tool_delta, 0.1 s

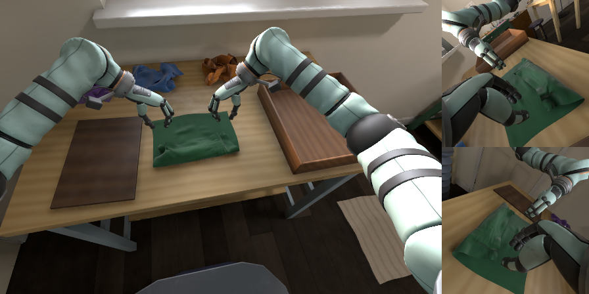R 31 422 373, 0 98 -20, -99 -3 -15, 24, tips 13 21 105, 17 58 106, 4 58 105. L -149 423 341, 8 98 -19, -98 3 -22, 24, tips 13 -21 104, 18 -57 106, 4 -58 106. Base. Camera 488, 4 84 54, 100 -5 0

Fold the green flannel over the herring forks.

R498500501500500500500t500500500i500500500m500500500 L498500501500500500501t500500500i500500500m500500500 B499500500
